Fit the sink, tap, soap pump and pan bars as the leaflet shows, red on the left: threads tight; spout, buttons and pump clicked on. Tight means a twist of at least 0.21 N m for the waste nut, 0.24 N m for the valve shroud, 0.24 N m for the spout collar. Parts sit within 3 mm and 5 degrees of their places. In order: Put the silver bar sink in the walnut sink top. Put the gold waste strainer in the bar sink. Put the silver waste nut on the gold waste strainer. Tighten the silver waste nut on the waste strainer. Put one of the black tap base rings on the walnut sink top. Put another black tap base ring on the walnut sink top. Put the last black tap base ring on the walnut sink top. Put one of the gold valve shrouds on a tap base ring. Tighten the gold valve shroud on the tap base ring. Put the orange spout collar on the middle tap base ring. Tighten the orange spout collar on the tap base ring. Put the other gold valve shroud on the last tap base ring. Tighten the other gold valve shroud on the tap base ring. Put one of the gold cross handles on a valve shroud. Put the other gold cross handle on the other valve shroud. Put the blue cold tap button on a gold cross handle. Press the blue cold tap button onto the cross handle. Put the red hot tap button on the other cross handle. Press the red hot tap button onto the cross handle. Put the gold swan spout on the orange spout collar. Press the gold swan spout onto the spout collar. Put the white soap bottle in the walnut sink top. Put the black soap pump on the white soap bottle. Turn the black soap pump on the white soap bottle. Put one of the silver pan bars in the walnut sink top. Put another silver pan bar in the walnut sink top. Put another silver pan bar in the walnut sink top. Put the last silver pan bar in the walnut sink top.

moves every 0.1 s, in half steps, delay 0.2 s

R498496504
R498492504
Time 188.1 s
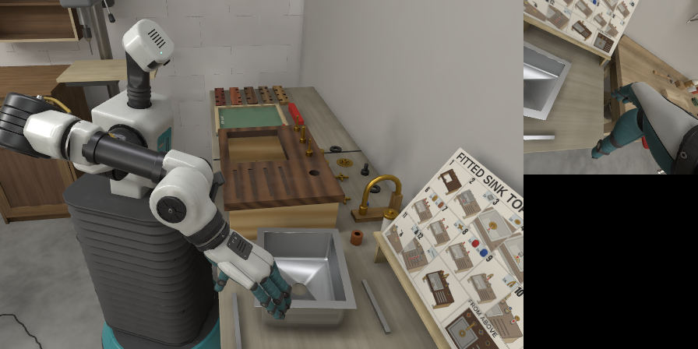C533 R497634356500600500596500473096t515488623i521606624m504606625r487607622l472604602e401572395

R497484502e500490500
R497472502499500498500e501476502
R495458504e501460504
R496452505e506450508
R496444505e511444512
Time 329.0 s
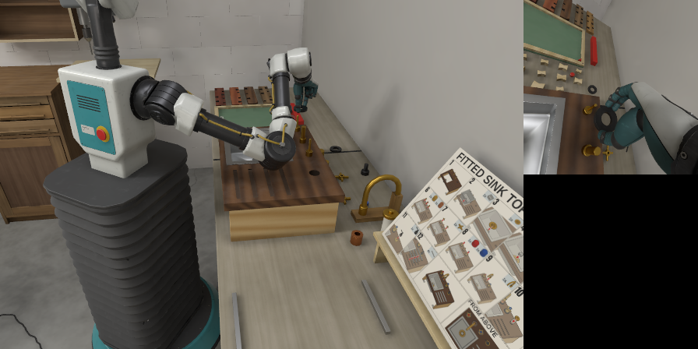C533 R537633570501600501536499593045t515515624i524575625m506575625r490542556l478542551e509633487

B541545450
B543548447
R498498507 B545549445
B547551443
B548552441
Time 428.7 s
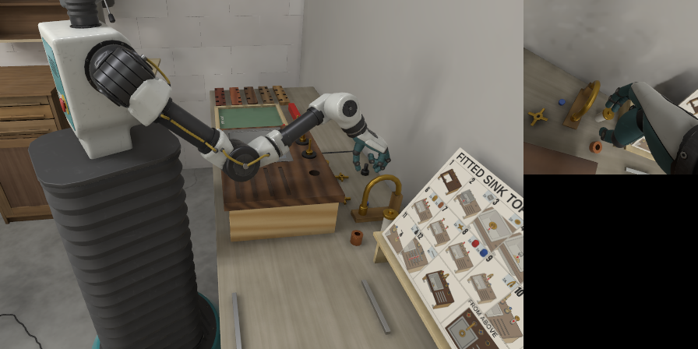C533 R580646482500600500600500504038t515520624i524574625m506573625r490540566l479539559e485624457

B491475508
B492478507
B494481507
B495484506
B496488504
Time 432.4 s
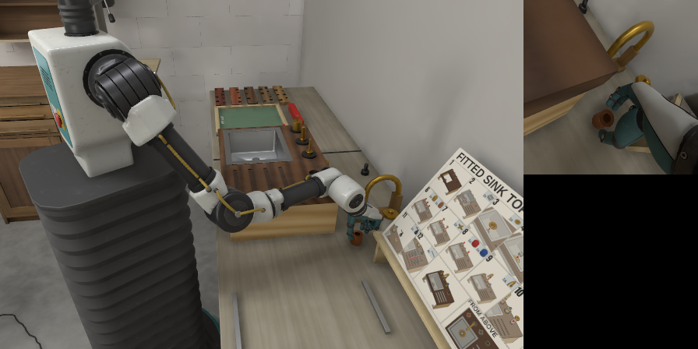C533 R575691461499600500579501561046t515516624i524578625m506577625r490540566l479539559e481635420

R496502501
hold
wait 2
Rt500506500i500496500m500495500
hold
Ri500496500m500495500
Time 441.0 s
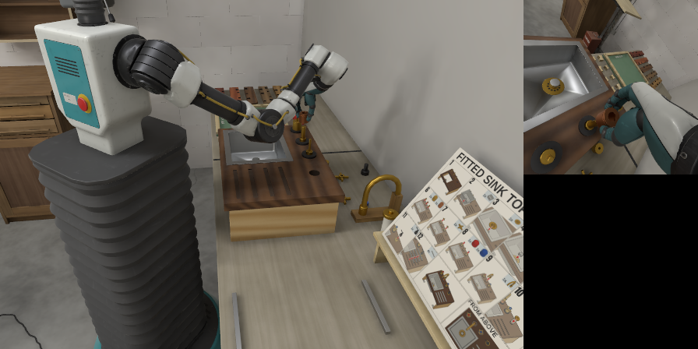C533 R539638556500600500439500579028t515524624i524567625m506567625r490543556l478542551e501616489

R497522500
hold
hold
hold
hold
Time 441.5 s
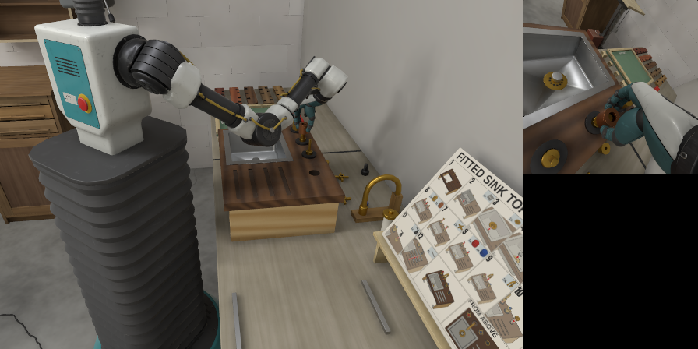C533 R539647556500600499439500579028t514524624i524567625m505567625r490543556l478542551e499618489

hold
R499494498
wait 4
R494500499501500502500
R494504499
R494508499
R497508500
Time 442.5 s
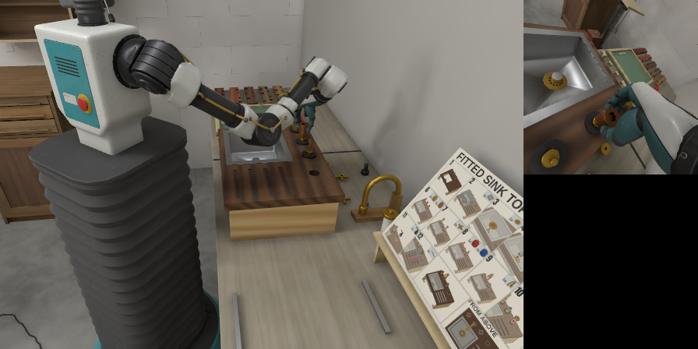C533 R539647556499600500439500579028t514524624i524567625m505567625r490543556l478542551e499618489

R497510500
R497508500
R497508500
R497508500500500500500
R496508498
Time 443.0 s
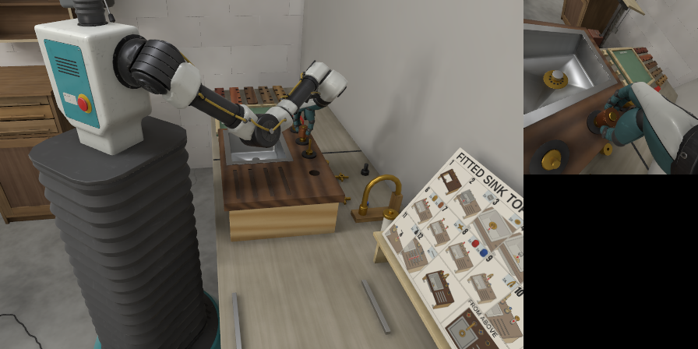C533 R539650556499600500439499579028t514524624i524567625m505567625r490543556l478542551e498619489

R496508498
R496508498
R497508500
hold
R497496500
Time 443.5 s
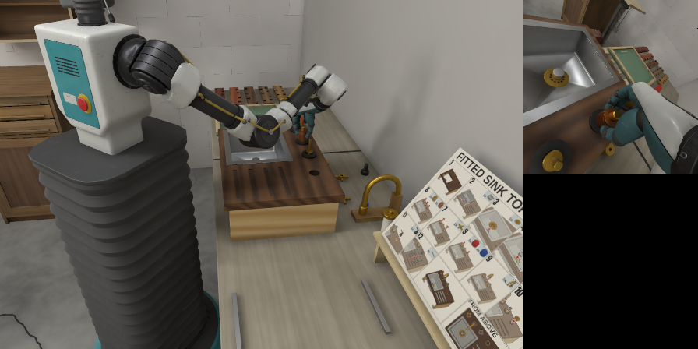C533 R539654555498600500439499579028t514524624i524567625m505567625r490543556l478542551e498619489

hold
R497496500
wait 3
R497496500500502500500
R497496500500506500500
R497496500500520500500t502519495
R497496500499540498500
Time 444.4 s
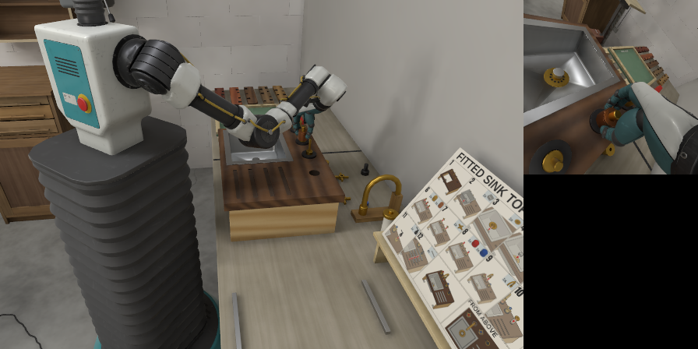C533 R539654555498600500439499579028t514524624i524567625m505567625r490543556l478542551e498619489

R497496500499568498500
R497496500499592498500
R497498500499606498500
R497498500500610500500
R497496500500610500500
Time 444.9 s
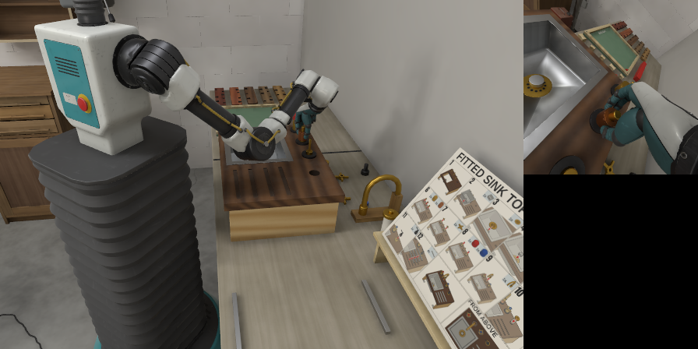C533 R539654556499600499477501597028t514524624i524567625m505567625r490543556l478542551e494627480

R496496501497608500500
R496496501497608500500
R497496500497608500500
R496496498497610500500
R494496499497610500500
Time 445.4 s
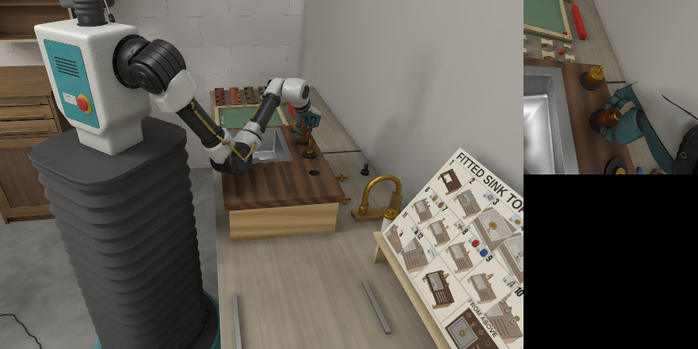C533 R539654556498600500564501577028t513524624i524567625m505567625r490543556l478542551e476638483

R494496499497610500500
R496496501496610501500
R496496501496608501500
R496496501496610501500
R494496499496610501500
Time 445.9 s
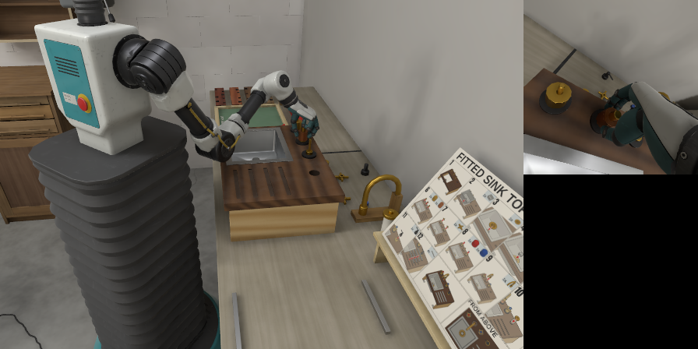C533 R540654556499600501600501504028t513524624i524567625m505567625r490543556l478542551e465635501

R494496499496604501500
R494496499498568501500
R494494499498530501500
hold
hold
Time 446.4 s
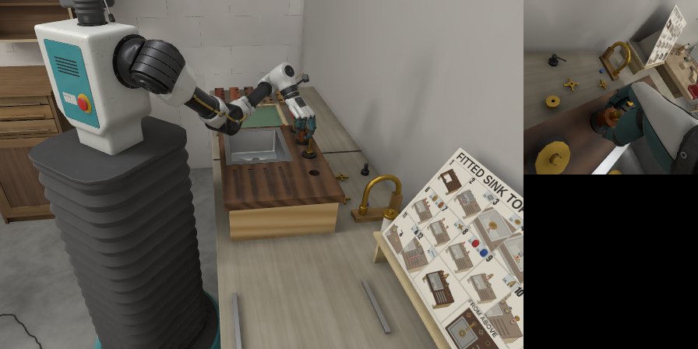C533 R540654555499600500563500422028t513524624i524567625m505567625r490543556l478542551e471620516

hold
R496496501501498502500t501509498i499495499m500495499
R497496500501492502500t499500500i500499500m500499500
R497496500501478502500t500498500i500502500m500502500
R497496500500460500500t500497500i500503500m500503500
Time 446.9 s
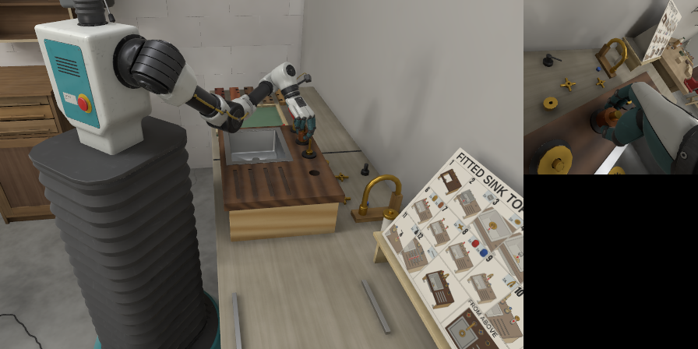C533 R540654555499600500561500421028t514524624i524568625m505568626r490543556l478542551e472619516

R496496501500432500500
R497498500501408502500
R498498497501396502500
R498496497503392500500
R497496500502390499500t501500500i500501500m500501500r500498502l500499501
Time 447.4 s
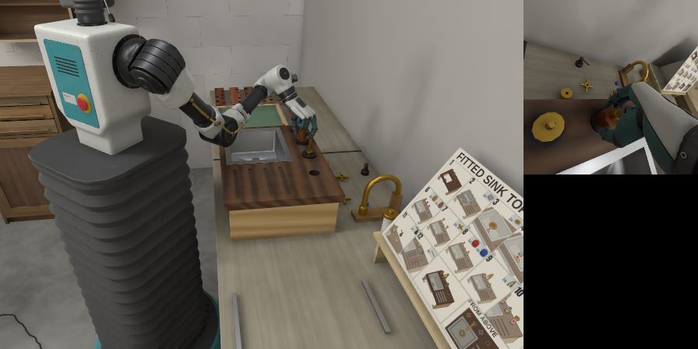C533 R539654556498600500589501454035t514521624i524571625m505571626r490543556l478542551e467628509

R497496500502390499500m501501499r500499504l501498505
R497496500502390499500l500498504
R497496500503390500500r500499506l501498504
R497498500501390502500m500501500l501498503
R497498500501390502500r500499505l501499503
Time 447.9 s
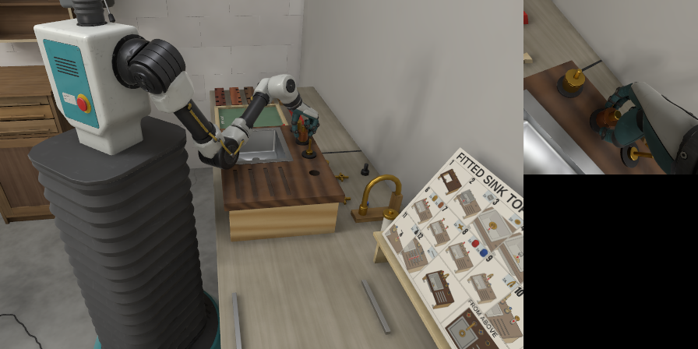C533 R540654555499600499586501551036t514521624i524572625m506572625r490542560l478540555e469638492

R497496500501392502500r500500502
R499494498501392502500r500500502l500500501
R499496498502390503500l500500501
R499496498502390503500
R499496498502390503500l500501501
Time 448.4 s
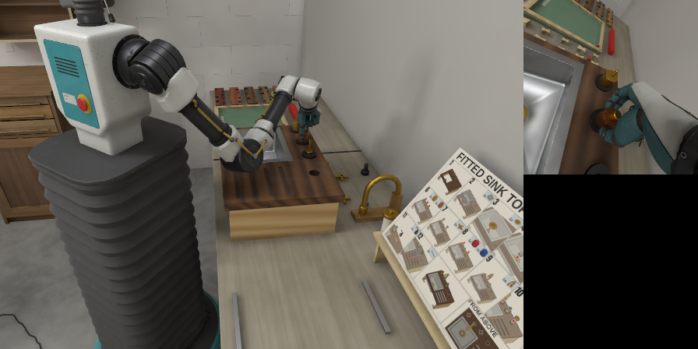C533 R539654555500600499511501599036t514521624i524572625m506572625r490540566l479538558e486633478

R497494500501398502500
R496494501501432502500
R496494501501470502500
R498496497
hold
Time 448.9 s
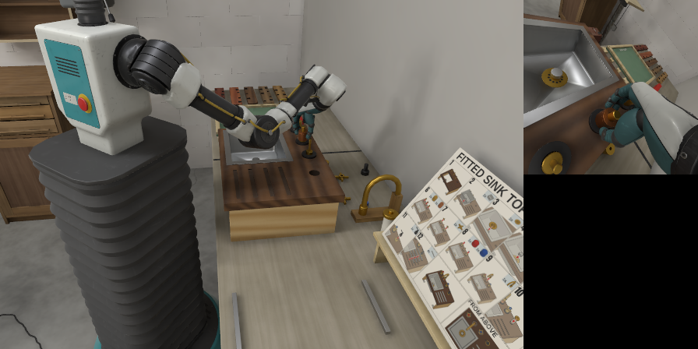C533 R539654556499600499439500579036t514521624i524572625m506572625r490540566l478539559e497620488

hold
hold
hold
R497498500
hold
